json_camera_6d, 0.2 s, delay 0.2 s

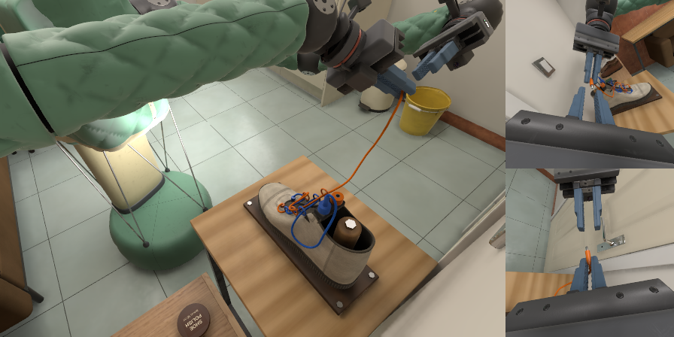R 253 -133 464, 86 37 35, 45 -24 -86, 8. L 310 -177 491, -69 62 -36, -36 13 92, 19. Camera 582, -4 -68 -73
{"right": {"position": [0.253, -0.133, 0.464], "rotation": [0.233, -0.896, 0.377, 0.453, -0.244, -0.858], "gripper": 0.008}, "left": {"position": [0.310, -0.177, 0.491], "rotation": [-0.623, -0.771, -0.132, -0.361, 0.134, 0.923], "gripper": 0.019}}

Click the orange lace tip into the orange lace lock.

{"right": {"position": [0.223, -0.103, 0.450], "rotation": [0.175, -0.761, 0.625, 0.610, -0.414, -0.675], "gripper": 0.000}, "left": {"position": [0.310, -0.177, 0.491], "rotation": [-0.623, -0.771, -0.132, -0.362, 0.134, 0.923], "gripper": 0.019}}
